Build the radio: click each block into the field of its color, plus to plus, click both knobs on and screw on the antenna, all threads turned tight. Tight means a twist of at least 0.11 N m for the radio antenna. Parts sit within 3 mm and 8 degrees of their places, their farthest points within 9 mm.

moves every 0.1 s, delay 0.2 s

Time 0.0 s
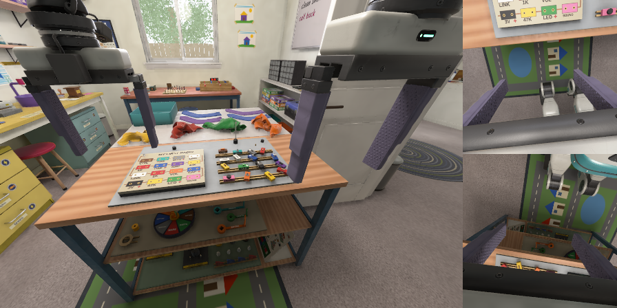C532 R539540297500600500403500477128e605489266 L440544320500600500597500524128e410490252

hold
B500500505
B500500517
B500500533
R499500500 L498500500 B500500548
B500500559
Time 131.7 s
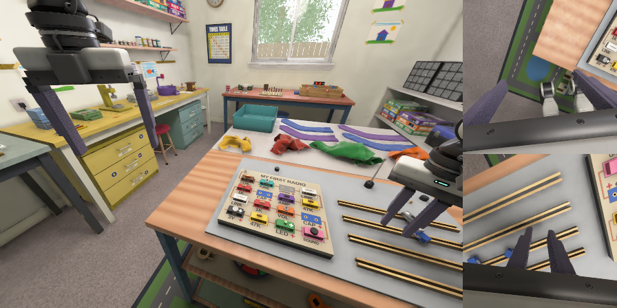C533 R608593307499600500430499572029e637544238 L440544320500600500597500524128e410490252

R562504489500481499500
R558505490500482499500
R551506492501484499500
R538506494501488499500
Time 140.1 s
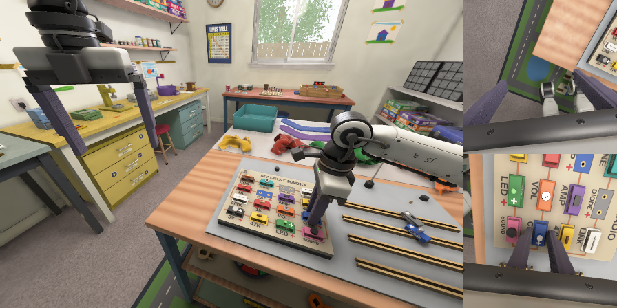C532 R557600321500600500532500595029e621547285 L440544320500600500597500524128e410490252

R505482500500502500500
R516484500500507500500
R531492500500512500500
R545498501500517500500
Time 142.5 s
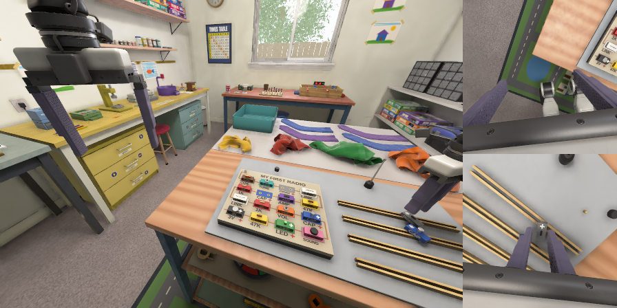C532 R629595327500600500598500520029e636543254 L440544320500600500597500524128e409490252

R474502532
R481501522
R490501512
R496501505
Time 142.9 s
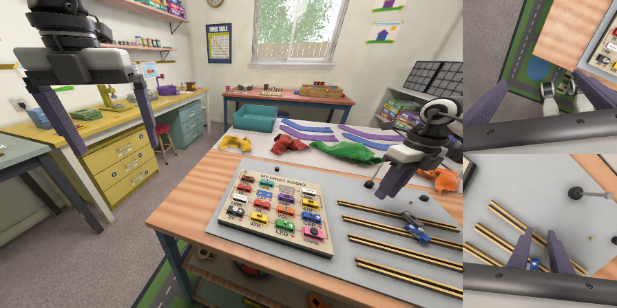C533 R618596339501600499598500520029e631544267 L440544320500600500597500524128e410490252

R499500501
hold
hold
hold
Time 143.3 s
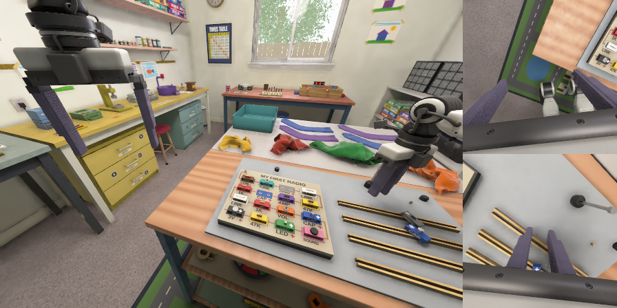C532 R617596340500600500598500520029e631544269 L440544320500600500597500524128e410490252

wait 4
R497498503
R493496509
R486497521
R482500533
R491501540
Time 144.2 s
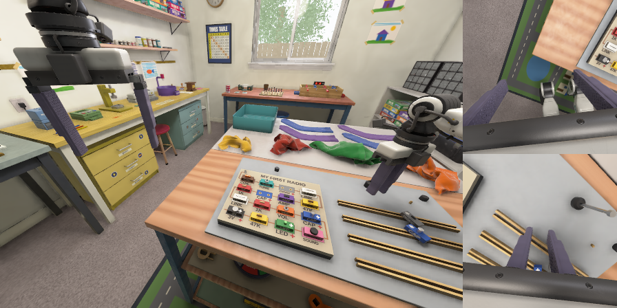C532 R615595343500600500598500520029e628545274 L440544320500600500597500524128e410490252

R505501541501500500500
R520502536
R530502529
R526502518
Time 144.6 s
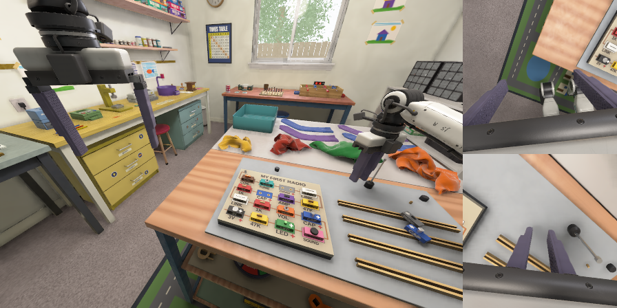C532 R613595360500600500598501520029e617545289 L440544320500600500597500524128e410490252

R516501509
R508500503
hold
hold
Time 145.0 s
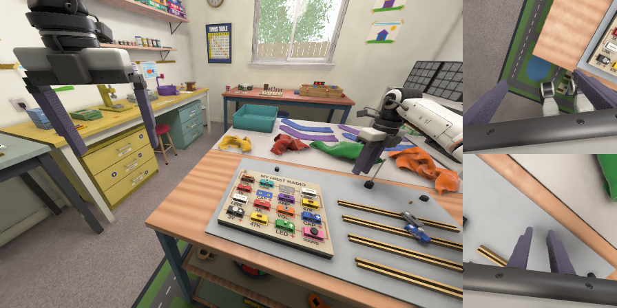C532 R622596367499600500598501520029e612543294 L440544320500600500597500524128e410490252

hold
R495499497
R487497493
R473498484
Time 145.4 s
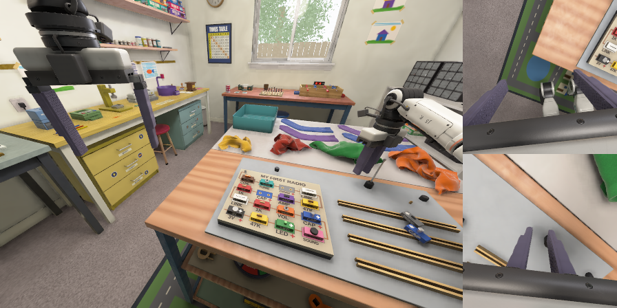C532 R622596367500600500598500520029e613544293 L440544320500600500597500524128e410490252

R462500476e520504478
R465500470e520501477
R477500469
R500501473
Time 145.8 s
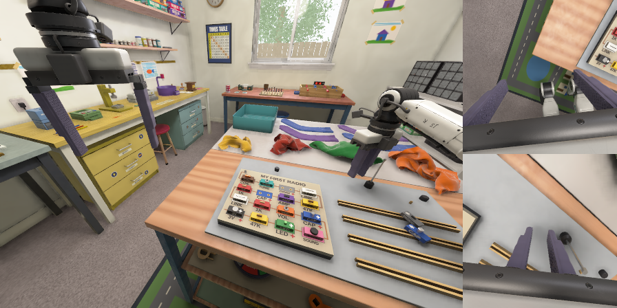C532 R609595359501600501598499521029e621545284 L440544320500600500597500524128e410490252

R522502477
R540502483
R547502489
R536502494
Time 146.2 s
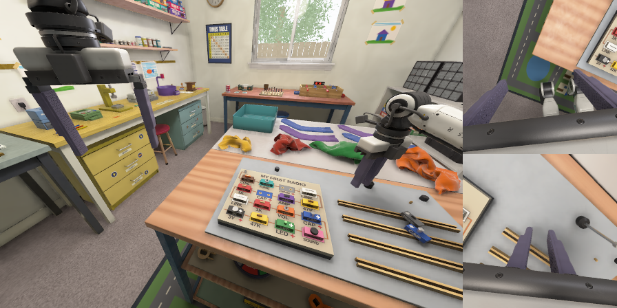C532 R613595347501600501598499521029e628545274 L440544320500600500597500524128e410490252

R521501497
R509500499
hold
R500500500
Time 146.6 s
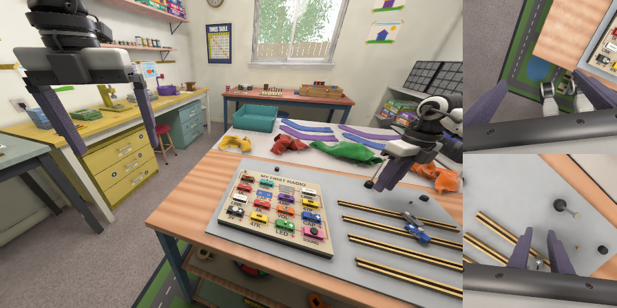C532 R626596345500600500598500520029e629545272 L440544320500600500597500524128e410490252

hold
R500500499500500500497
R501498496500500500497
R502497490
R505498476500499500500
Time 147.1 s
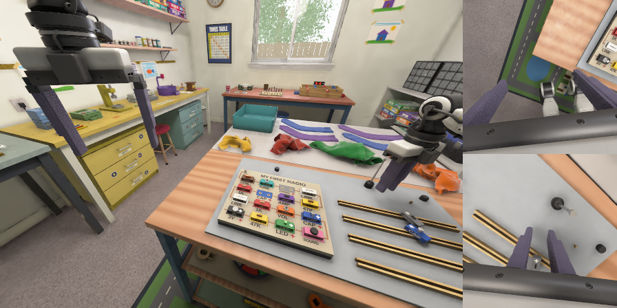C533 R627596344500600500598500520029e630545271 L440544320500600500597500524128e410490252

R509500463
R511501458
R510502459
R506502471
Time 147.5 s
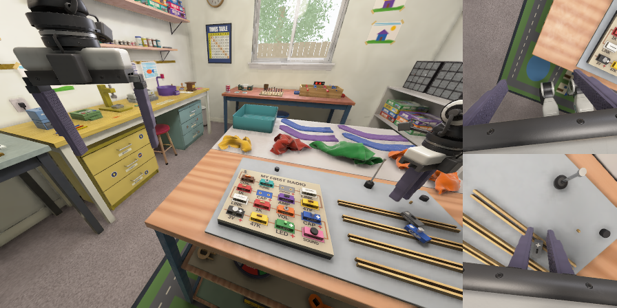C532 R630595330501600501598499521026e635543257 L440544320500600500597500524128e410490252

R503501485
R501501495
hold
R500500500
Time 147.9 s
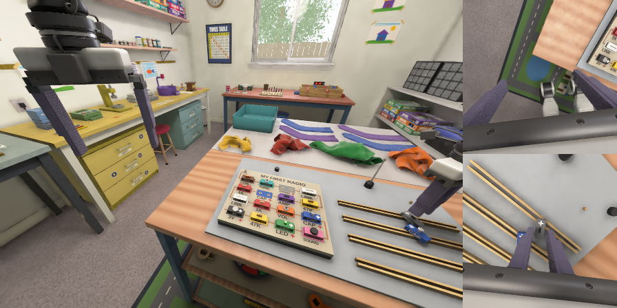C532 R632596322500600501598500521026e637542248 L440544320500600500597500524128e410490252

hold
R500502500
R501509502505500498500
R500517504510500496500e503502478
R500517502508500498500e501501484
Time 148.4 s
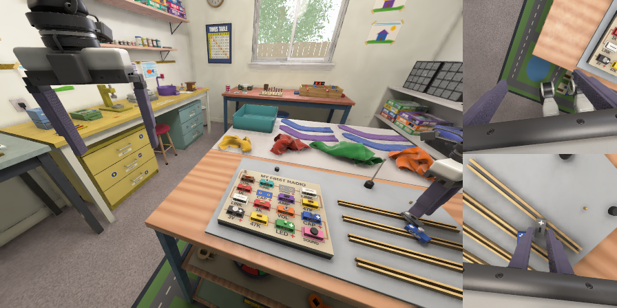C533 R632598322501600503598498521026e637541246 L440544320500600500597500524128e410490252

R500514501e501501492
R500510500e500500498
R500506501500500500474
R500503500
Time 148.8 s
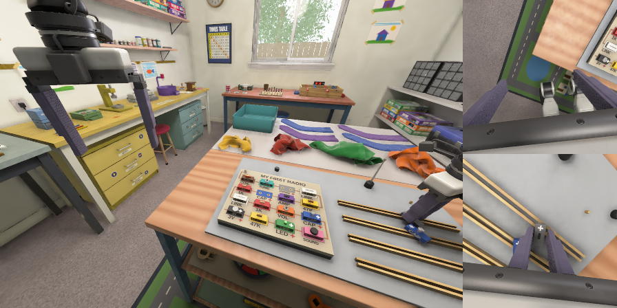C533 R632604323503599510598495521026e637542241 L440544320500600500597500524128e410490252

hold
hold
R500499500
R500495500
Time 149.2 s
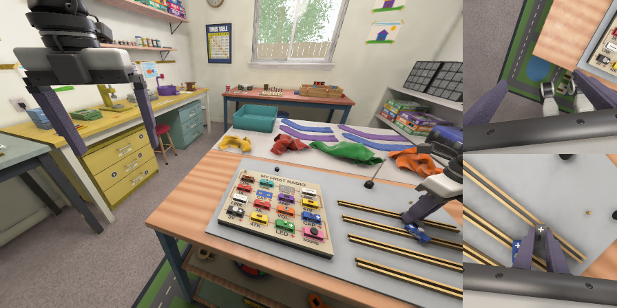C532 R632605323503599510598495521019e637542242 L440544320500600500597500524128e410490252

R499490500500501500500
R496478501500503500500
R491468503500506500500
R479469507499516500500
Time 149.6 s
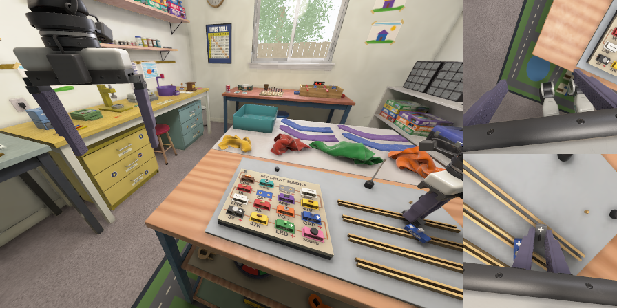C532 R632600323503599510598495519019e637542242 L440544320500600500597500524128e409490252

R465476512498526501500
R454487516498533501500
R448496518498538501500
R445500518498541501500
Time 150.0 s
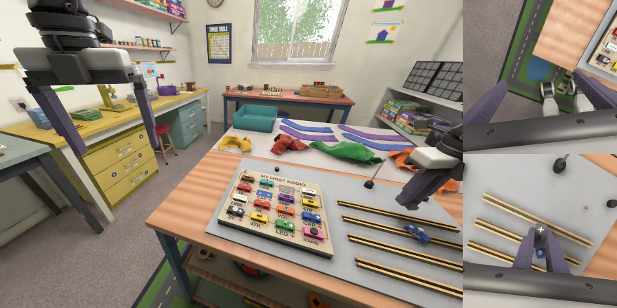C532 R617589328506600507599496484019e635543254 L440544320500600500597500524128e410490252

R445501518499541502500
R445501518500541502500
R444500519500541503500e477501543
R444500520500541503500e475499541
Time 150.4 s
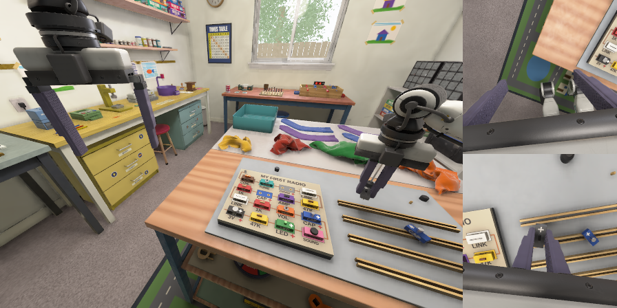C532 R593589336506600501571496430019e627545275 L440544320500600500597500524128e410490252

R444500519500541502500
R444502519501541502500
R445504519502541502500e470495530 Le500501500
R451506517502537502500e473494524
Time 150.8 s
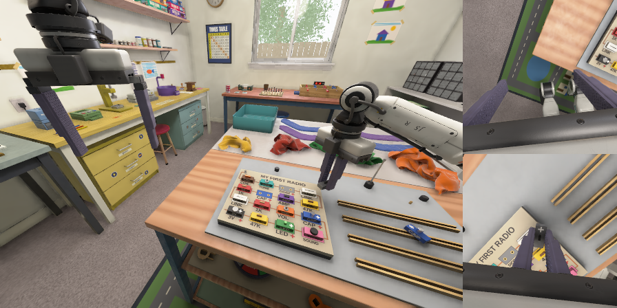C533 R568590344503600499517498401019e614545292 L440544320500600500597500524128e410490252

R459505515501530502500e475499520
R473505510501520502500e484501512
R487503505501511501500
R496501501
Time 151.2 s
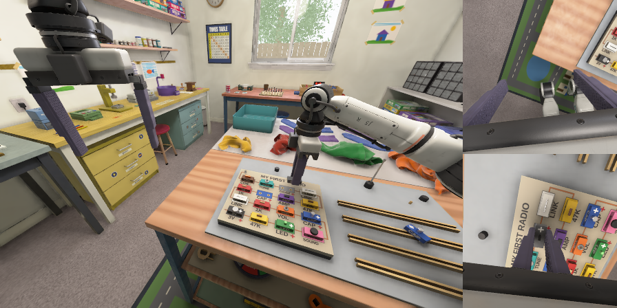C533 R550592350500600499472499404019e603544301 L440544320500600500597500524128e409490252

hold
R500500500
hold
R500501500
R500505500
R500510501
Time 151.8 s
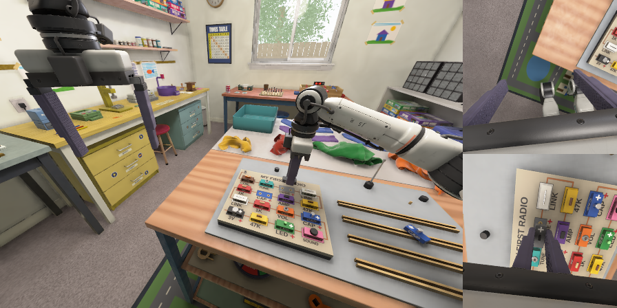C532 R549593350500600500469500405019e603544302 L440545320500600500597500524128e409490252

R500512501
R500511500
R500508500
R500505500
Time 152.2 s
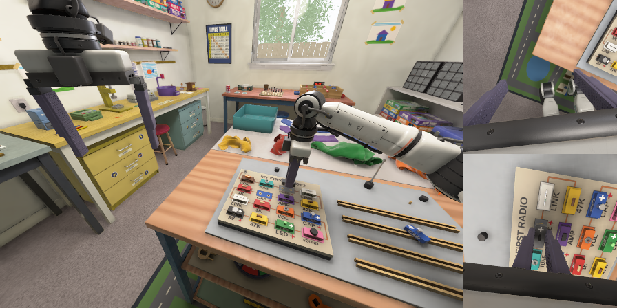C532 R549597351500600500469500405019e603546301 L440545320500600500597500524128e409490252

R500504500
R500505500
R500509500
R500513500
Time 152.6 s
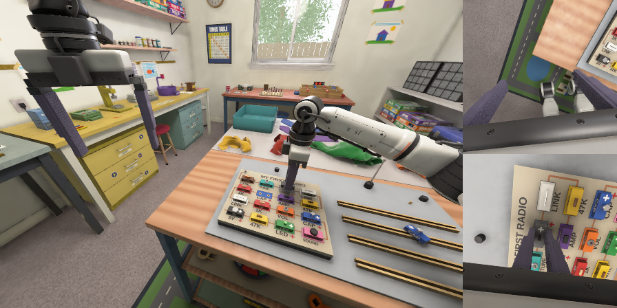C532 R549599351500600500469500405019e603547301 L440545320500600500597500524128e409490252

R501517500
R501520499
R501520499499500499500
R501520500
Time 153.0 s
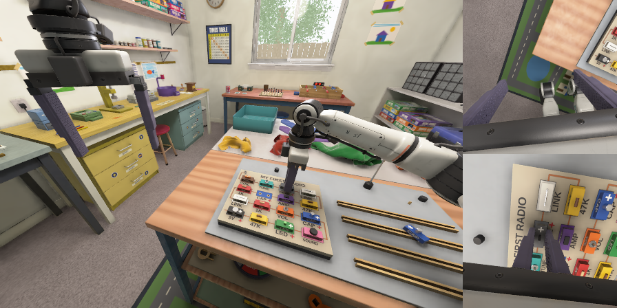C532 R549601351499600501468501405019e604548301 L440545320500600501597500524128e409490253

hold
R501517500
R501512499
R501508499
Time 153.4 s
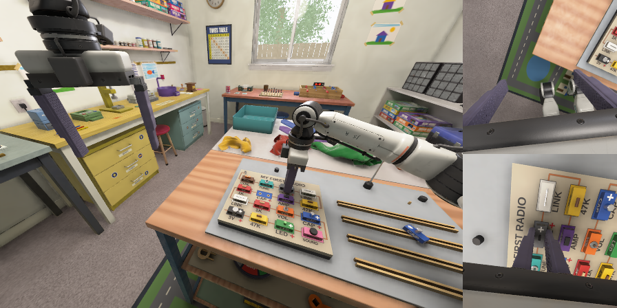C532 R549602351500600501468501405019e604548302 L440545320500600500597500524128e409490253

R501506499
hold
hold
R501504500
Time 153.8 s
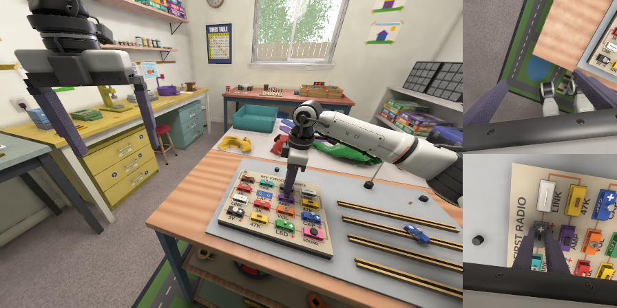C532 R548602351500600501468501405019e603548301 L440545320500600500597500524128e409490253

R501501500
R501500500
R501499500
hold
hold
R501499500500500500510
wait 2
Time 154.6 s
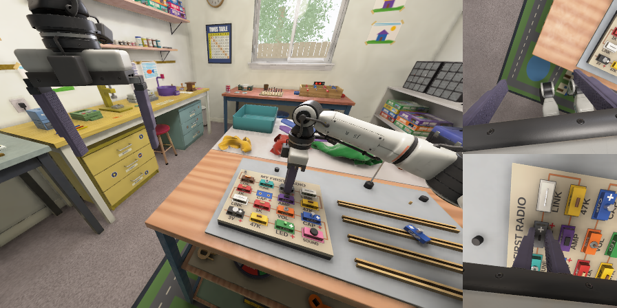C533 R548602351500600500468500405019e603548301 L440545320500600500597500524128e409490252

hold
R500497499
R500492499
R501486499500498500500
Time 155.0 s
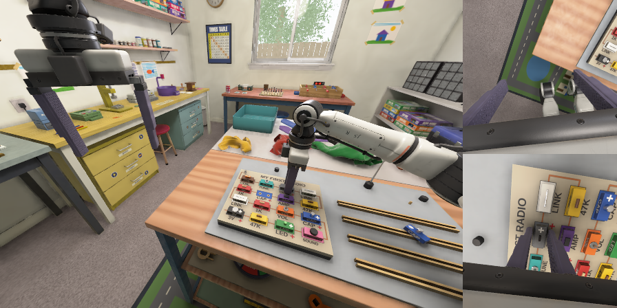C532 R549601351500600500468500405029e604547301 L440545320500600500597500524128e409490252

R504481498500496500500
R514484493500489500500
R526492486500478500500
R538498480500469500500
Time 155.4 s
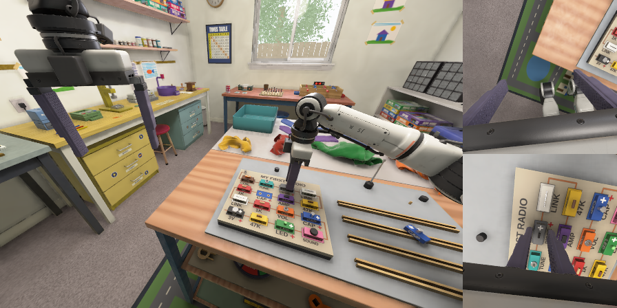C533 R550595350500600500473500404029e606545300 L440545320500600500597500524128e409490252

R546500476499462500500
R550500474499459500500
R551501474500458500500
R551500474500457500500
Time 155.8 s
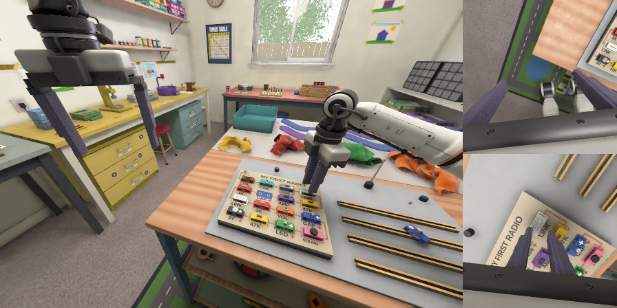C532 R568593341500600500523500403029e620545286 L440545320500600500597500524128e409490252

R551500473500457499500
R551500473500458499500
R551500474500458500500
R551502474499457500500e514498456
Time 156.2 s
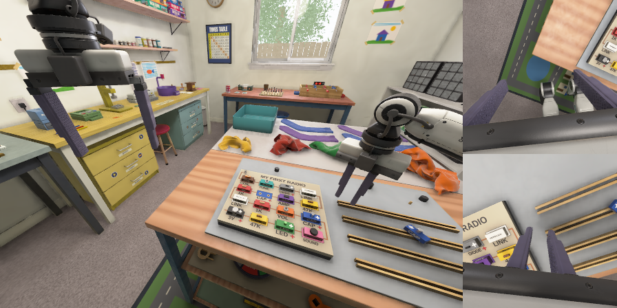C532 R591594329500600501577500436029e632544265 L440545320500600500597500524128e409490252

R551504474499457499500e510499458
R547505475500460499500e507500460
R542506478500465500500e504500466
R531505484500473500500
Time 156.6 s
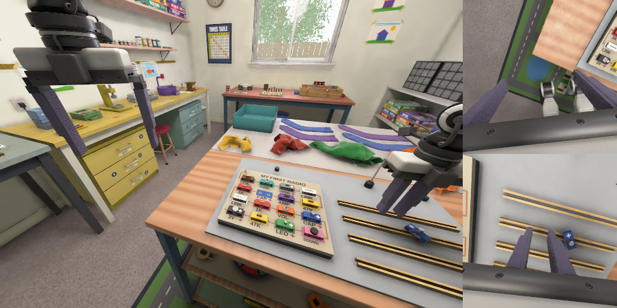C533 R614594318500600500600500494029e637542246 L440544320500600500597500524128e410490252

R518504491500484499500
R508502496500493499500
hold
hold
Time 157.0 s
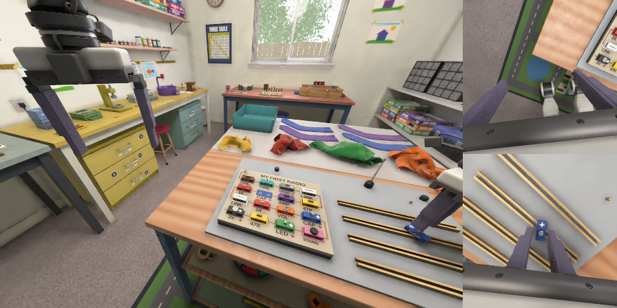C532 R625596312500600501596500528029e637542238 L440544320500600500597500524128e410490252

hold
R500500500
R500502500
R500509500
R499517499499501500500
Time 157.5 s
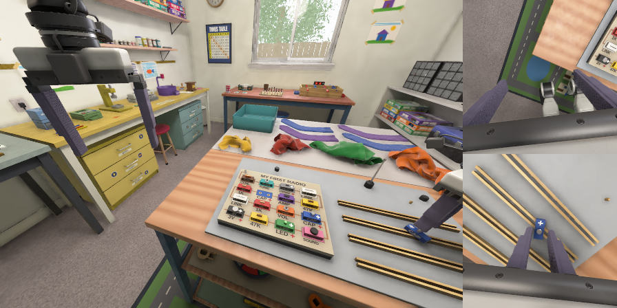C532 R626596312500600501596500528029e637542239 L440544320500600500597500524128e410490252

R499518499
R500514500
R500509500
R500506500501500500471
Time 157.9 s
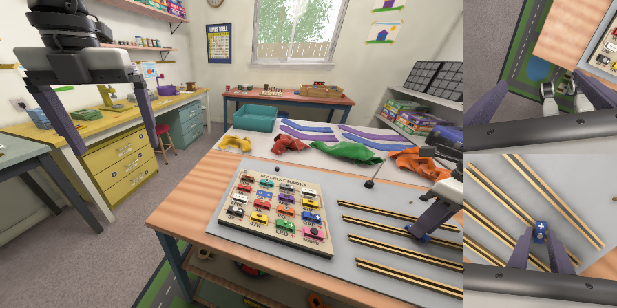C532 R625603311500600499596500528029e637542238 L440544320500600500597500524128e410490252

hold
R500501500500500500500
hold
hold
